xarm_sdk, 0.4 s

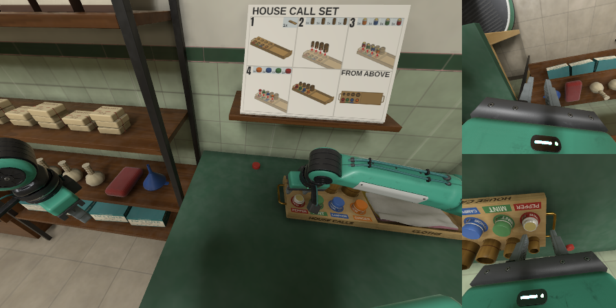R 494 -295 915, 36 -5 -93, 17 99 1, 47. L 439 339 999, 13 -1 -99, 59 81 7, 24. Base. Head -8 40. Camera 139 -11 1415, 76 -11 -64, -14 -99 0
right.set_servo_cartesian([494.5, -295.0, 915.4, 179.6, 21.1, 170.3])
right.set_gripper_position(363)
left.set_servo_cartesian([439.3, 339.3, 999.1, 176.1, 6.4, 143.6])
left.set_gripper_position(184)
base.move(0.0, 0.0, 0.0)
head.move(-8.0, 40.0)

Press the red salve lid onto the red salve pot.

right.set_servo_cartesian([548.7, -237.5, 900.9, 179.7, 21.7, 171.3])
right.set_gripper_position(410)
left.set_servo_cartesian([438.5, 339.6, 999.4, 176.1, 6.5, 143.6])
